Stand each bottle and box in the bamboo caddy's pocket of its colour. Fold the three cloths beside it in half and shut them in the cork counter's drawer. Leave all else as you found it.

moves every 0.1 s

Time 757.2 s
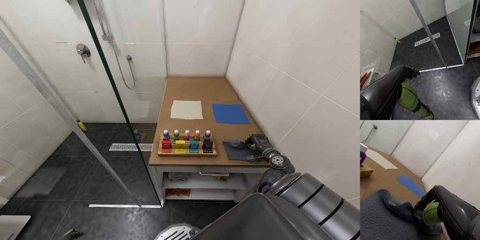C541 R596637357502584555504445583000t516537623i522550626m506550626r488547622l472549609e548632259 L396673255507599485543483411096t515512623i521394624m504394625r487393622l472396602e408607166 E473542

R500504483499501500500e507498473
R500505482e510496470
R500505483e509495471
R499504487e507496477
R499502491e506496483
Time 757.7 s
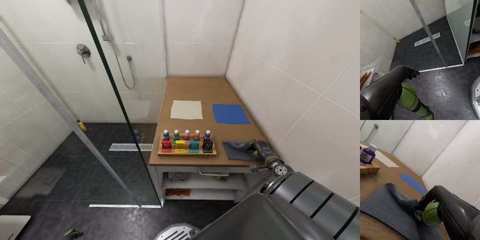C541 R596640348503584554505446584000t516537623i522550626m506550626r488547622l472549609e552630245 L396673255507599485543483411096t515512623i521394624m504394625r487393622l472396602e408607167 E473542

hold
R500500500
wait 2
Rt503529487i497481491m499491495r500501500l500501500
Rt501517493i498492496m499499497r499507501l499506501
Rt500500499i499509501m498511500r499517502l499513501
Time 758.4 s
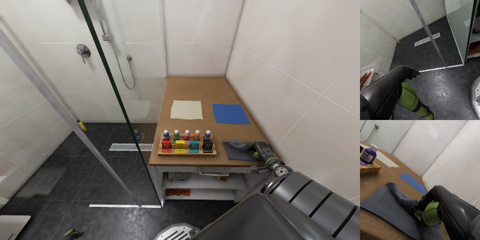C541 R596640347503584554505446584000t515538623i521552626m505552625r487552622l472552610e553630243 L396673255507599485543483411096t515512623i521394624m504394625r487393622l472396602e408607167 E473542

Rt500491501i500515500m499511500r500517500l500515500
Rt501488502i500512499m499514500r501512500l500510500
Ri500510499m500508500r501505499l501506499
Rt500496501i500503500m500504500l501504499
hold
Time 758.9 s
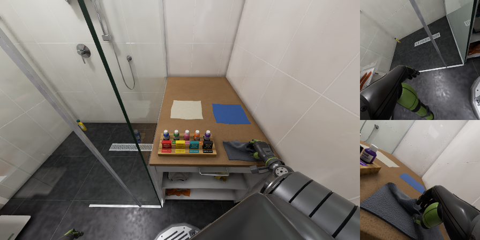C541 R596640347503584554505446584024t515527625i521566625m504566625r488566622l472566609e553630243 L396673255507599485543483411096t515512623i521394624m504394625r487393622l472396602e408607166 E473542

Rl500502500
Rt500501499
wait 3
R499493500497500500500t500496500i500504500m500504500r500504500l500504500e511498498
R499485500493499500500e522496498
R497480503489499500500m500503500e525497508
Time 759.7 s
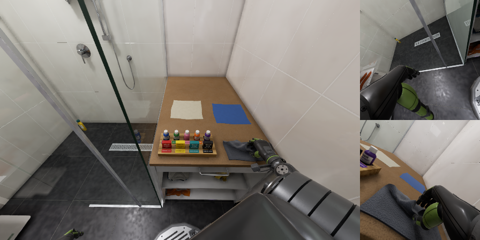C541 R596637347503587550504450586029t515525624i521569626m504569625r488570622l472571609e557629242 L396672255507599485543483411096t515512623i521394624m504394625r487393622l472396602e408607166 E473542

R495480506486499500500
R493483512485499500500
R492487516485499500500
R491490518485499500500
R491492519485498500500
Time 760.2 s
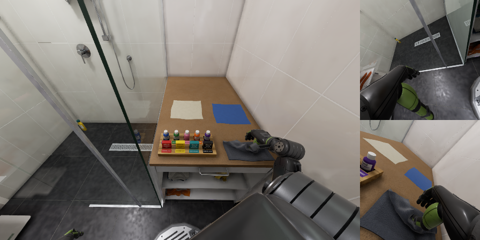C541 R592629352501597524503475597031t515524624i521570626m504570625r488571622l472572609e571627257 L396672255507599485543483411096t515512623i521394624m504394625r487393622l472396602e408607166 E473542

R491496520485498500500
R491500521485498500500
R491503521486497500500
R492505521486497500500
R493505517489497500500
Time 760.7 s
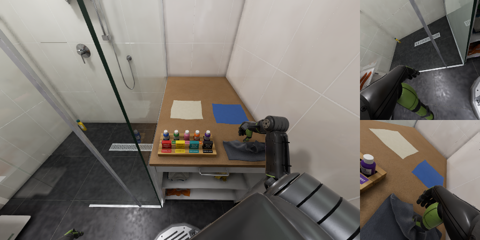C541 R587630362500600496498504600031t515524624i521570626m504570625r488571622l472572609e581620277 L396672255507599485543483411096t515512623i521394624m504394625r487393622l472396602e408607166 E473542

R495503511493498499500
R497501505
R499499501499500500500
hold
hold
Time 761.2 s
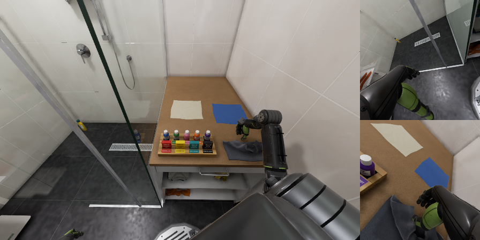C541 R586631365501599489497511599031t515524624i521570626m504570625r488571622l472572609e583618282 L396672255507599485543483411096t515512623i521394624m504394625r487393622l472396602e408607166 E473542

hold
hold
hold
R499500499
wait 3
R500502505502503500500t500490500i500510500m500509500r500509500l500510500
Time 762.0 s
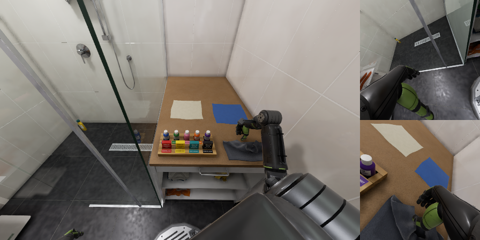C541 R586631365501599490497510599032t515524624i521570626m504570625r488571622l472572609e583618282 L396672255507599485543483411096t515512623i521394624m504394625r487393622l472396602e408607166 E473542

R500505510504506500500
R501509514506509500500i500507500
R501513515507511500500
R500517512505509500500
R500519508503505500500
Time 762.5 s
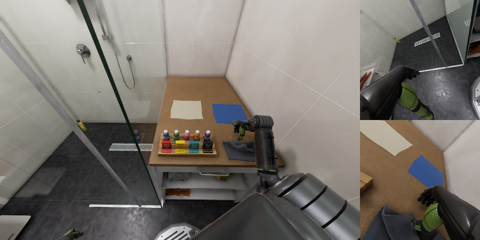C541 R587638372499600499513501599050t515514624i521579626m504579625r488579622l472582609e577622281 L396672255507599485543483411096t515512623i521394624m504394625r487393622l472396602e408607166 E473542

R500516504
R500512500
hold
R500501500
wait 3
R500501500t499500501
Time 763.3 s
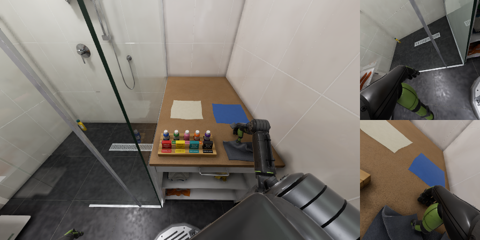C541 R587643373499600500514500599050t515514624i521579626m504579625r488579622l472582609e575623280 L396673255507599485543483411096t515512623i521394624m504394625r487393622l472396602e408607166 E473542

R500502500
R500503499t499501501
R500503499
R500503500t499501500
hold
R500503500
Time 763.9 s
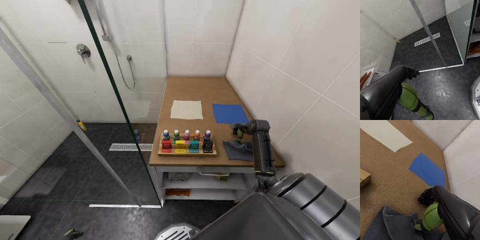C541 R587643373499600500514500599050t515514624i521579626m504579625r488579622l472582609e575623280 L396673255507599485543483411096t515512623i521394624m504394625r487393622l472396602e408607166 E473542

Rt499501499
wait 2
R500503500t500505500i500495500m500495500r500495500l500494500
hold
Ri500494500m500495500r500495500l500495500
Rt500505500i500494500m500495500r500494500l500495500
Rt500505500i500494500m500495500r500494500l500495500
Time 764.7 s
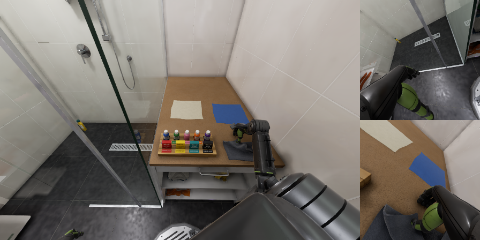C541 R587643373499600500514501599042t515515624i521572626m504573625r488573622l472575609e575623280 L396673255507599485543483411096t515512623i521394624m504394625r487393622l472396602e408607167 E473542

Rt500501500i500494500m500495500r500494500l500495500
Ri500494500m500495500r500494500l500495500
Ri500494500m500495500r500494500l500495500
Rt500501500i500494500m500495500r500494500l500495500
Ri500493500m500495500r500494500l500495500
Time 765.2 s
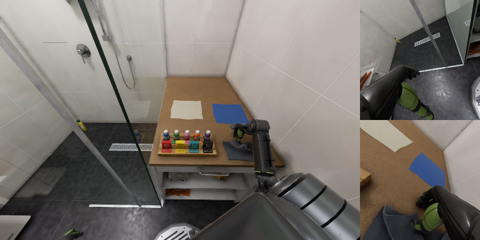C541 R587643373499600500514501599034t515515624i521562626m504565625r488563622l472567609e575623280 L396673255507599485543483411096t515512623i521394624m504394625r487393622l472396602e408607166 E473542

Ri500493500m500495500r500494500l500495500
Ri500493500m500495500r500494500l501495500
Ri500493499m500495500r500494499l501495500
Ri500493499m500495500r500494499l500495500
Ri500494499m500495500r500494500l500495500
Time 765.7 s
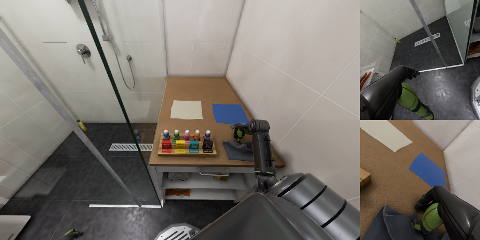C541 R587643373499600500514500599025t515515624i521552625m504557625r488553621l473558609e575623280 L396673255507599485543483411096t515512623i521394624m504394625r487393622l472396602e408607166 E473542

Ri500495499m500495500l500495500
Rm500495500r500495500l500495500
Rm500495500l500495500
Rm500494500l500495500
Rt500516498i499496498m500498498
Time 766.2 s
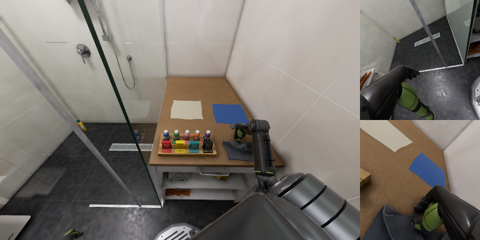C541 R587643373499600500514500599018t515515624i521547624m504549626r488547622l472551609e575623280 L396673255507599485543483411096t515512623i521394624m504394625r487393622l472396602e408607166 E473542

Rt500513500i499500500m500498500
Rt500508500i500501501m500501500
Rt501515497i500495498m500495499
Rt502527491i499487494m501492496
R500502500t503533487i498485492m501491495
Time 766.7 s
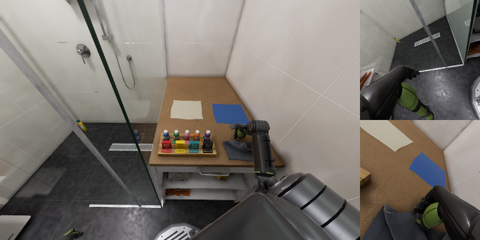C541 R587644373499600500514500599000t515534622i521543623m504543624r488547622l472549609e575623279 L396672255507599485543483411096t515512623i521394624m504394625r487393622l472396602e408607166 E473542

R500502500
R499502500
R499502500t504524490i498485492
R499503500
hold
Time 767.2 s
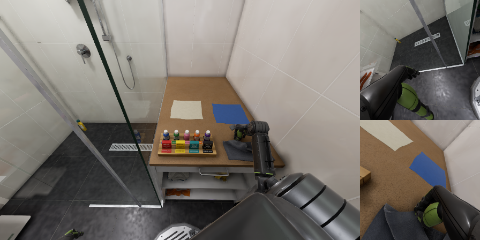C541 R587645373500600500514500599000t514538622i521545624m505542623r488547622l472549609e575623279 L396673255507599485543483411096t515512623i521394624m504394625r487393622l472396602e408607166 E473542

R499503501t504524489
hold
R499504501
hold
hold
R500503501500500500500
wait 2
R499497500
R498493499501500500500
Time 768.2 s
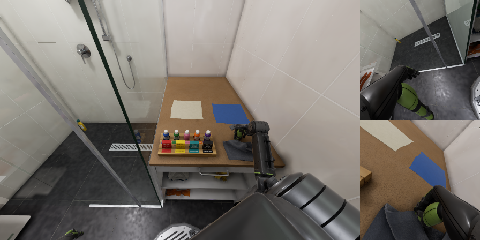C541 R587644372500600500514500599000t515540621i521545624m505543623r488547622l472549609e575623279 L396673255507599485543483411096t515512623i521394624m504394625r487393622l472396602e408607166 E473542

R498487497502500500500
R498482496502501499500
R498483496502501499500
R498488497
Ri498486492m500499497r500504500l500502500
